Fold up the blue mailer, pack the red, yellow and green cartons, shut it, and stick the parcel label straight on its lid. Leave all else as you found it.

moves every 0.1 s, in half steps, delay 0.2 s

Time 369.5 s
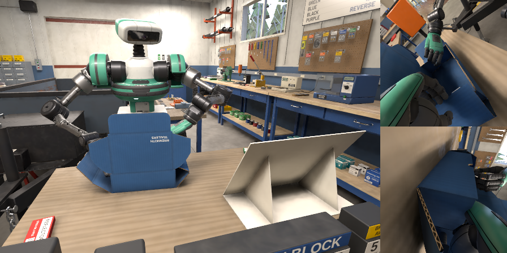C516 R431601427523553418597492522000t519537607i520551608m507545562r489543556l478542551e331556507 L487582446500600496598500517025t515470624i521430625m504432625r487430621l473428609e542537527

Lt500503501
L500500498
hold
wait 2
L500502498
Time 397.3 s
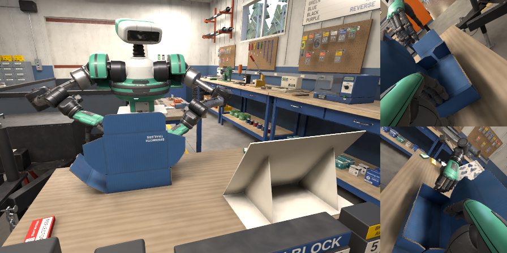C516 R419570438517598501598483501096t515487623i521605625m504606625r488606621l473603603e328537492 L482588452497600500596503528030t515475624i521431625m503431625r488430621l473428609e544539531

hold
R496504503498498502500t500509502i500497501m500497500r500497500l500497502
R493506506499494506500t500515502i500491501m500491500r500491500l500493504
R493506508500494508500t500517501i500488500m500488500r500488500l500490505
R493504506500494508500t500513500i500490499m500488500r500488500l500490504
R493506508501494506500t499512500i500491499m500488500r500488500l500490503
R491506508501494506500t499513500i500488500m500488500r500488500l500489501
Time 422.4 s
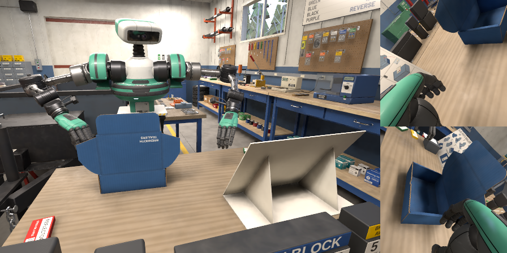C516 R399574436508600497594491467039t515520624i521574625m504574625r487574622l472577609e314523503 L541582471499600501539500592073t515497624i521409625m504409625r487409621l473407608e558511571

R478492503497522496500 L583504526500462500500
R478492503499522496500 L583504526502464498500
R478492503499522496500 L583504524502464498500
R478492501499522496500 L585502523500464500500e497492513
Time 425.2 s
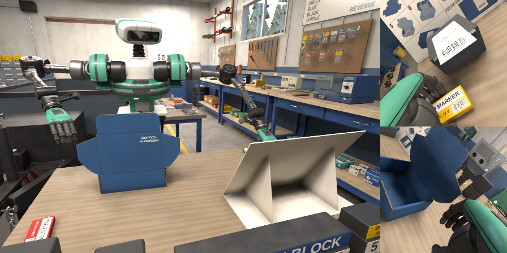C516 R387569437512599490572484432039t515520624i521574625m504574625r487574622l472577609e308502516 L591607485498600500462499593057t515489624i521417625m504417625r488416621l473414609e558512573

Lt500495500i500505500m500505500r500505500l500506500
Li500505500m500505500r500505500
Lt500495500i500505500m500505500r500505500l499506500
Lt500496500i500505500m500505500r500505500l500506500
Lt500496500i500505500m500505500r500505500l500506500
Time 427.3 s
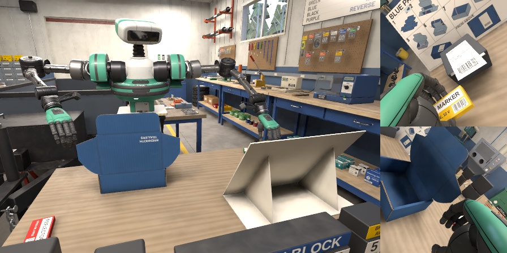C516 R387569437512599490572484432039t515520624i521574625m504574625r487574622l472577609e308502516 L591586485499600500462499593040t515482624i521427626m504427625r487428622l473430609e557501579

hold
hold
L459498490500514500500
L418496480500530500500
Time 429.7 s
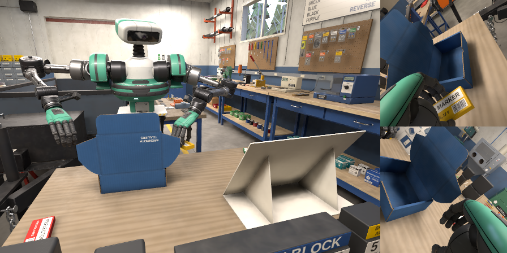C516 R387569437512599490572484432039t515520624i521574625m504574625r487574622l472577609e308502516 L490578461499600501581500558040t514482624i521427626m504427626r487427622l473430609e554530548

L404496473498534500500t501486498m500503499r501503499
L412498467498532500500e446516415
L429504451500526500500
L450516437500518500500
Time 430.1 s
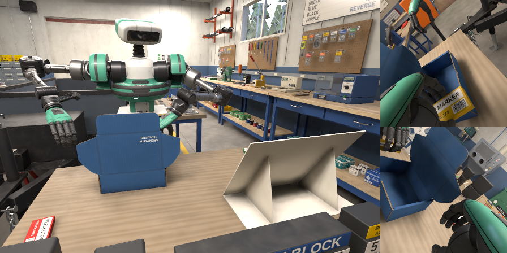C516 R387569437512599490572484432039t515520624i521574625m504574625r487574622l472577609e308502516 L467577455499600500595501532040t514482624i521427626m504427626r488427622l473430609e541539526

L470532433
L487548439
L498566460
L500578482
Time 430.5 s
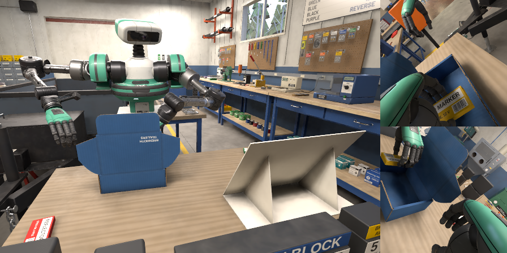C516 R387569437512599490572484432039t515520624i521574625m504574625r487574622l472577609e308502516 L459582443499600501597500524040t515482624i521427626m504427626r488427621l473430609e532540516

L503580495498500500500
L504572499
L502558500
L500542502
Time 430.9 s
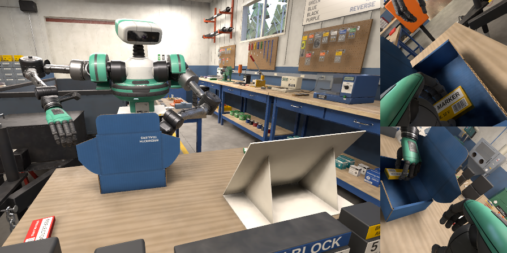C516 R387569437512599490572484432039t515520624i521574625m504574625r487574622l472577609e308502516 L459598439499600501597501524040t515482624i521427626m504427626r488427621l473430609e526545514

L500526502
L500514500
hold
hold
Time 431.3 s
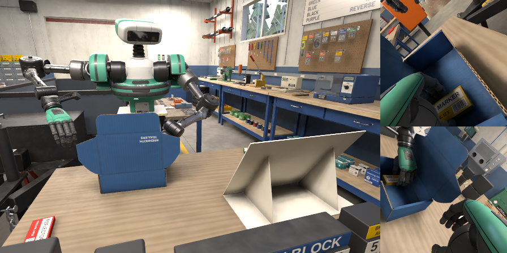C516 R387569437512599490572484432039t515520624i521574625m504574625r487574622l472577609e308502516 L459605439499600500597501524040t515482624i521427626m504427625r488428621l473430609e524549515

hold
Lt500490499i499505499m500502500r500501500
Lt500497500i500502500m500501500
Lt500501500i500499500m500499500r500499500l500499500
Lt500501500i500498500m500498500l500498500
Lt500501500i500498500m500498500r500498500l500497500
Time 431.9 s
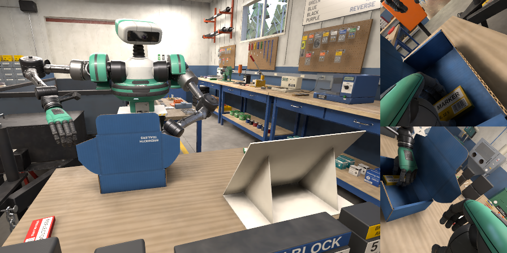C516 R387569437512599490572484432039t515520624i521574625m504574625r487574622l472577609e308502516 L459606439499600500597501524041t515483625i521427626m504427626r488427621l473430609e524549515

Lt500502500i500498500m500497500r500497500l500497500
Lt500505500i500494500m500494500r500493500l500493500
Lt500507500i500493500m500493500r500492500l500488500
hold
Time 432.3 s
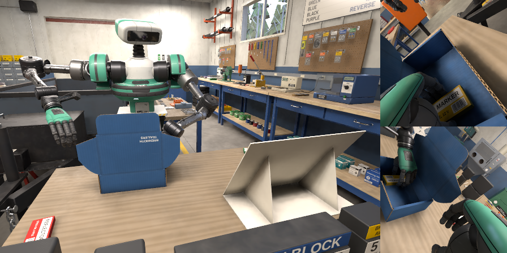C516 R387569437512599490572484432039t515520624i521574625m504574625r487574622l472577609e308502516 L459606439499600500597501524046t515485625i521424626m504424626r488425621l473427609e523549515

Ll500495500
Lt501500500l500499500
Lt500499500
L500494500t500498500
L500468500e509484496
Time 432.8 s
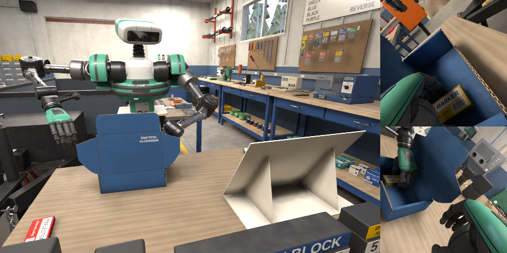C516 R387569437512599490572484432039t515520624i521574625m504574625r487574622l472577609e308502516 L459606439499600500597501524058t515491625i521418626m504418626r488418621l473416609e523549515

L500438500t500502500i500496500m500497500r500496500l500496500e517474494
L500414502t500508500i500491500m500491500r500491500l500494500e521468494
L505404503500498500500t500510500i500489500m500489500r500489500l500492499
L521412512500494500500
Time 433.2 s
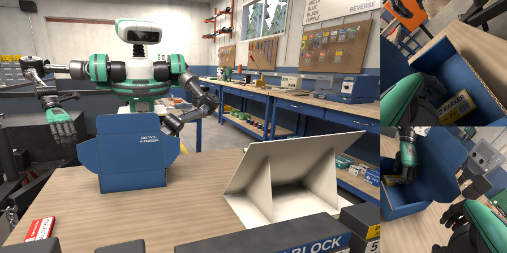C516 R387569437512599490572484432039t515520624i521574625m504574625r487574622l472577609e308502516 L459595439499600500597501524063t515492625i521414626m504414626r488413622l473411609e527545514

L539432522502490500500l500496498
L567462535502482500500
L585484548500476500500
L597500555500474500500
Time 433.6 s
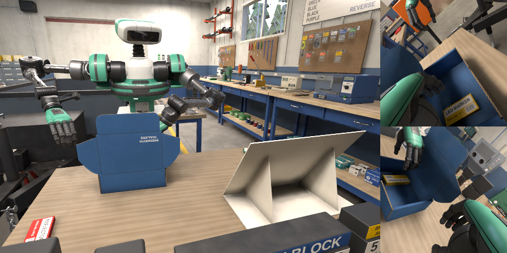C516 R387570437512599490572484432039t515520624i521574625m504574625r487574622l472577609e308502516 L467581444499600500595501531078t515500625i521406626m504406626r488406622l473408608e536540519

L602502557502474500500
L601504555502474502500e558466594
L599504555502474500500
L601504555502472500500
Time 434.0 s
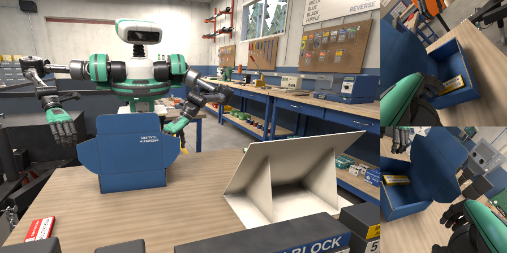C516 R387569437512599490572484432039t515520624i521574625m504574625r487574622l472577609e308502516 L488581455499600500587501549079t515500625i521406626m504406626r488406622l473408608e549535539

L602504557500472500500
L602502557500474500500
L600502557502474500500
L599502555502474500500
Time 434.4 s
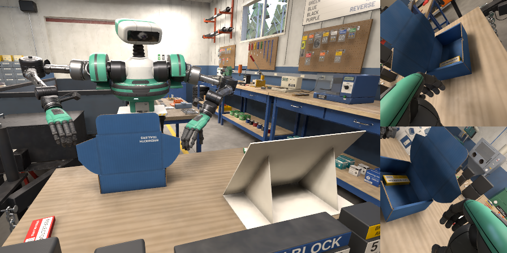C516 R387569437512599490572484432039t515520624i521574625m504574625r487574622l472577609e308502516 L507582466499600500577501564079t515500625i521406626m504406626r488406622l473408608e556527555

L601504555502474500500
L601502555500472498500
L601502555500472498500
L601502555502474500500
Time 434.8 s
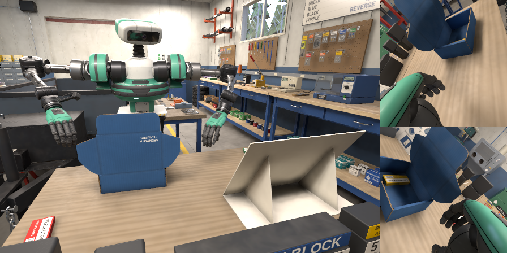C516 R387569437512599490572484432039t515520624i521574625m504574625r487574622l472577609e308502516 L531582479499600500561501580079t515500625i521406626m504406626r488406622l473408608e558507575

L602504557502474500500
L602504557500472500500
L602504557500472500500
L601502555500472500500
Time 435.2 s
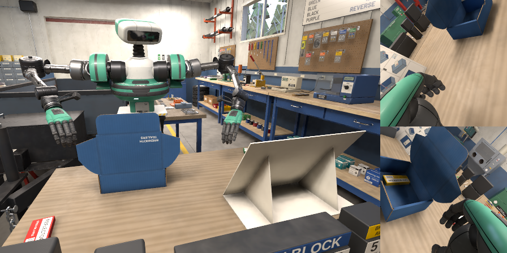C516 R387569437512599490572484432039t515520624i521574625m504574625r487574622l472577609e308502516 L550583489499600500546500589079t515500625i521406626m504406626r488406622l473408608e555497581

L599502555502474500500
L595502554502474500500
L588504551502476498500
L567502537500482498500
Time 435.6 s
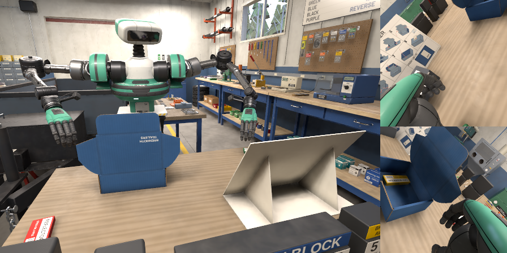C516 R387569437512599490572484432039t515520624i521574625m504574625r487574622l472577609e308502516 L573584502498600500525500597079t515500625i521406626m504406626r488406622l473408608e552492589

L544500526500488500500
L521500512
L507500505
hold
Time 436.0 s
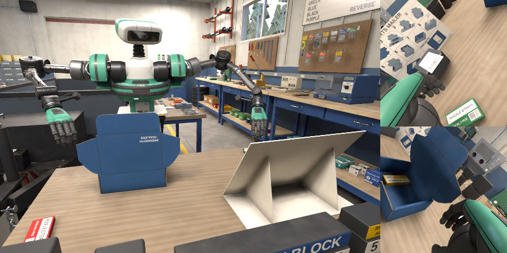C516 R387569437512599490572484432039t515520624i521574625m504574625r487574622l472577609e308502516 L584584508498600500515500599079t515500625i521406626m504406626r488406622l473408608e552492590

hold
L498532498t500498500i500502500m500502500r500503500l499503501
L498564498t500496500i500504500m500505500r500505500
L500576498t500496500i500504500r500505500
L502568500t500496500i500504500m500505500r500505500
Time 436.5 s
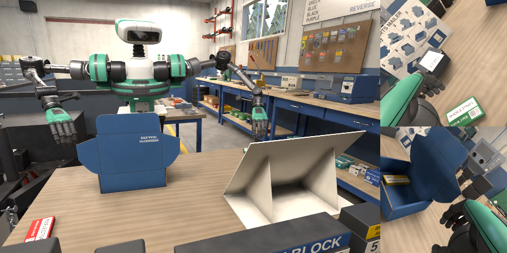C516 R387569437512599490572484432039t515520624i521574625m504574625r487574622l472577609e308502516 L584587508499600500515500599078t515500625i521407626m504407626r488406621l473410609e552493590

L500558500502500498500t500496500i500504500
L498548500i500501500m500501500
L498534500t500499500i500501500m500501500
L500522500t500497500i500501500m500501500
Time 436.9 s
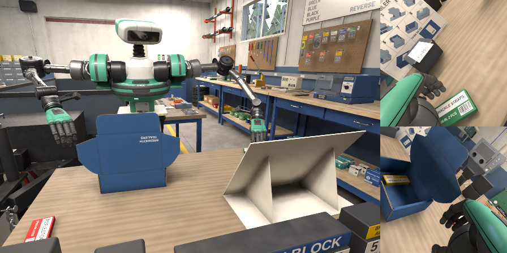C516 R387569437512599490572484432039t515520624i521574625m504574625r487574622l472577609e308502516 L584603507499600501516499599066t515494625i521413626m504413626r488413621l473414610e555502584

L500512500t500492500i500504500m500503500
Lt500499500i500501500m500501500
Lt500502500
Lt500498500i500502500m500503500r500503500l499498499
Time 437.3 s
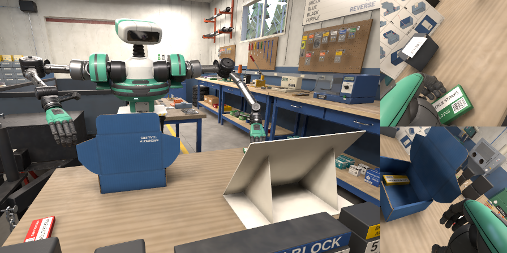C516 R387569437512599490572484432039t515520624i521574625m504574625r487574622l472577609e308502516 L584607507499600501516499599059t515489625i521415626m504415626r488413621l473414610e556503583

Li500504500m500505500r500505500l499500499
Li500504500m500505500r500505500l499500499
Lt500496500i500505500m500506500r500505500l499499499
Lt500496500i500505500m500505500r500505500l499497498
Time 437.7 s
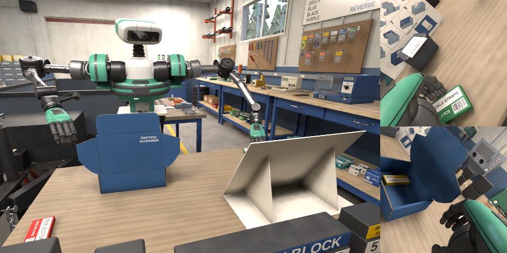C516 R387569437512599490572484432039t515520624i521574625m504574625r487574622l472577609e308502516 L584607507500600501516499599055t515488625i521417626m504418626r488417621l473416611e556503583

Lt500496500i500505500m500501500r500505500l499496498
Lt500496500i500505500r500505500l499492498
Lt500499500i500501500m500502500r500506500l499492498
Lt500494499i500503499m500504499r500501500
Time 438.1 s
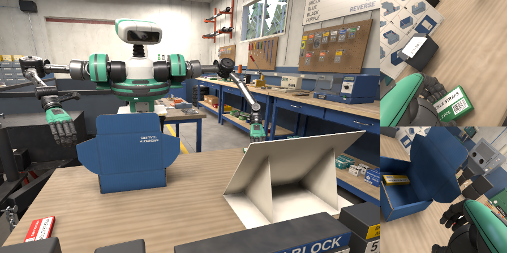C516 R387569437512599490572484432039t515520624i521574625m504574625r487574622l472577609e308502516 L584607507500600501516499599048t515485625i521422626m504421626r488422622l473417611e556503583

Lt500488498i500505499m500505499r500501500
Lt500486498i500506499r500501500
Lt500486498i500507499m500504499
L500496500m500505499
L500480500
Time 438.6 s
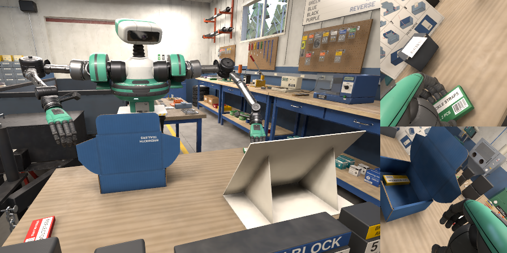C516 R387569437512599490572484432039t515520624i521574625m504574625r487574622l472577609e308502516 L584607508500600501515499599046t516484624i521423625m504423625r488424622l472410609e556503583

L500460500r500502499
L500442500
L498428500
L498422498
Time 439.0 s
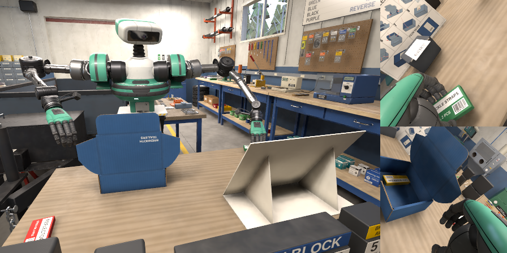C516 R387569437512599490572484432039t515520624i521574625m504574625r487574622l472577609e308502516 L584600508500600501515499599045t516484624i521423625m504424625r488424621l472410609e555500586

L498424498
L500442500
L500460500
L500480500
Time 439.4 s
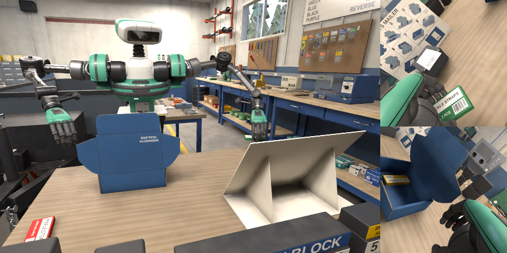C516 R387569437512599490572484432039t515520624i521574625m504574625r487574622l472577609e308502516 L584586507500600501515499599045t516484624i521423625m504424625r488424621l472410609e552494589

hold
hold
L458496482498510500500
L413494463500522500500
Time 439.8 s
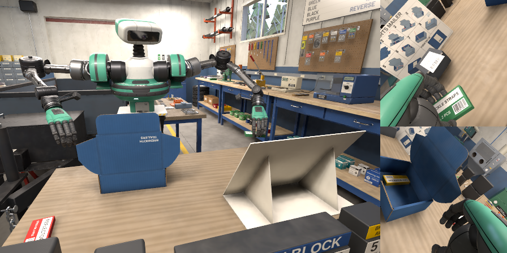C516 R387569437512599490572484432039t515520624i521574625m504574625r487574622l472577609e308502516 L584583507500600501515499599045t516484624i521423625m504424625r488424621l472410609e551492591

L393492455500528500500
L393492455500528500500
L395494454500528502500
L397494454500528502500
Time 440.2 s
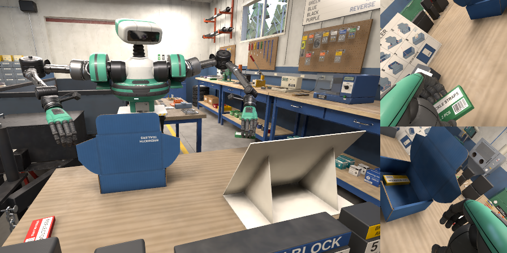C516 R387569437512599490572484432039t515520624i521574625m504574625r487574622l472577609e308502516 L567582500500600501530499595045t516484624i521423625m504424625r488424621l472410609e551491590

L397494454498528500500t499487498
L395492454498528500500
L395492456500528502500
L395494456500528502500
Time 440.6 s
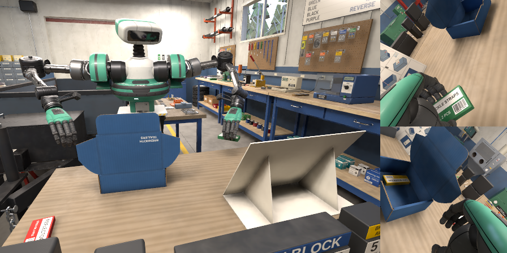C516 R387569437512599490572484432039t515520624i521574625m504574625r487574622l472577609e308502516 L545581491500600501549500587045t515484624i521423625m504424625r488424621l472410609e554493585

L397494456498528500500
L395494456498528500500
L395494456500528502500
L395492454500528502500
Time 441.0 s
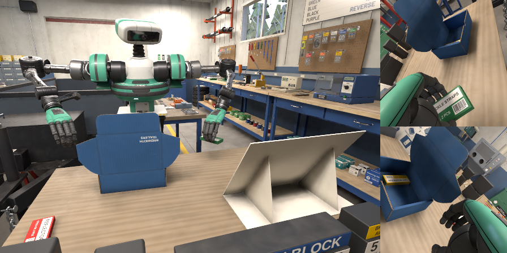C516 R387569437512599490572484432039t515520624i521574625m504574625r487574622l472577609e308502516 L523580482500600501566500575045t515484624i521423625m504424625r488424621l472410609e557503577

L397492454498528500500
L397492454498528500500
L395494456500528500500
L395494456500526502500
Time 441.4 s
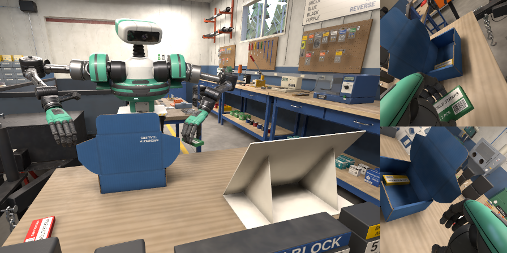C516 R387569437512599490572484432039t515520624i521574625m504574625r487574622l472577609e308502516 L501579472499600500580500560045t515484624i521423625m504424625r488424621l472410609e557522562

L395492456498526502500
L395492456498528500500
L395494456498528500500
L397494454498526500500
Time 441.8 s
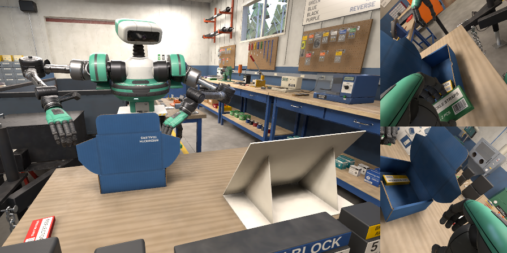C516 R387569437512599490572484432039t515520624i521574625m504574625r487574622l472577609e308502516 L479578463499600501590501543045t515484624i521423625m504424625r488424621l472410609e550537542

L403498447498520500500
L408504441500514500500
L414510432500508500500e423500422
L419516427e420494431
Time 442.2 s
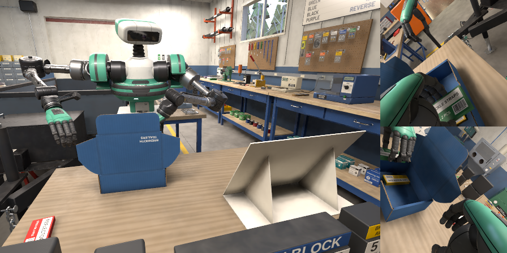C516 R387569437512599490572484432039t515520624i521574625m504574625r487574622l472577609e308502516 L455578450500600501597500525045t515484624i521423625m504424625r488424621l472410609e531544518

L433526434
L448540447
L468560466
L484574483
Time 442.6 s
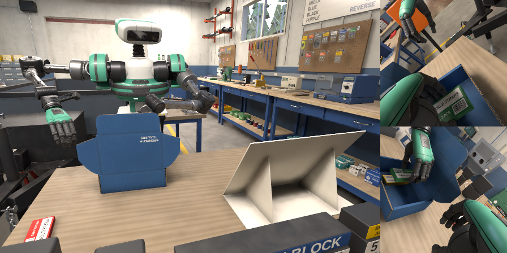C516 R387569437512599490572484432039t515520624i521574625m504574625r487574622l472577609e308502516 L441582438500600501597500524045t515484624i521423625m504424625r488424621l472410609e518543507

L499580494
L502574500
L502560502
L500542502
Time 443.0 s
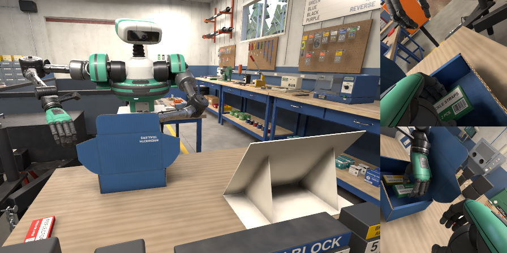C516 R387569437512599490572484432039t515520624i521574625m504574625r487574622l472577609e308502516 L438600434500600501597500524045t515484624i521423625m504424625r488424621l472410609e509548506

L500524500
L502514502
L502510502
hold
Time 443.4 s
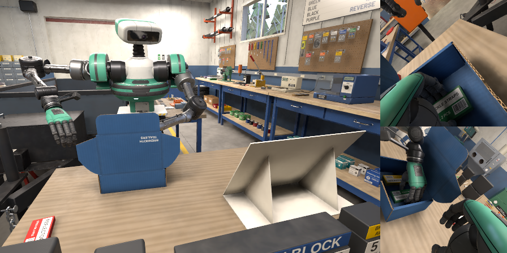C516 R387569437512599490572484432039t515520624i521574625m504574625r487574622l472577609e308502516 L438605435499600500597501524045t515484624i521424625m504424625r488424621l472410609e508550507

hold
Lt499490499i499505500m500503500r500501500
Lt500497500i500501500m500501500
Lt500501500i500499500m500499500r500499500
Lt500501500i500499500m500499500r500498500l500499499
Lt500501500i500498500m500498500r500498500l500498499
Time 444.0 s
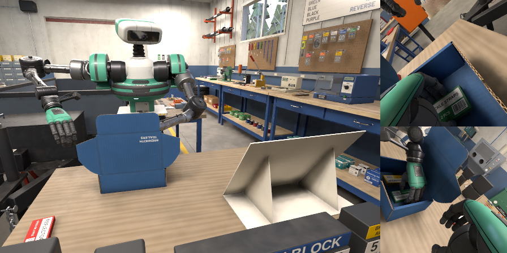C516 R387569437512599490572484432039t515520624i521574625m504574625r487574622l472577609e308502516 L438606435499600500597501524046t515485624i521424625m504424625r487424621l472410609e508550507

Lt500502500i500497500m500497500r500497500l500496499
Lt500506500i500494500m500492500r500493500l499493497
Lt500508500i500494500m500490500r500493500
Lt500509500m500491500l500497499
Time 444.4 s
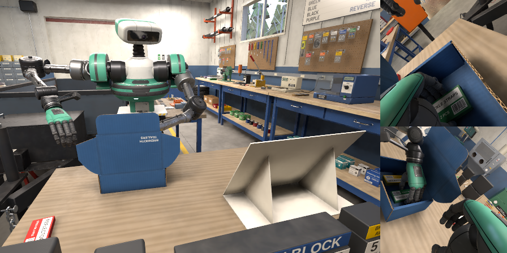C516 R387569437512599490572484432039t515520624i521574625m504574625r487574622l472577609e308502516 L438606435499600500597501524050t515486624i521420625m504421625r487421621l473408608e508550507

Lt500507500i500498500m501494500l501502501
Lt500505500
Li500499500l500504501
L502498500t500499500m500500501l500506502
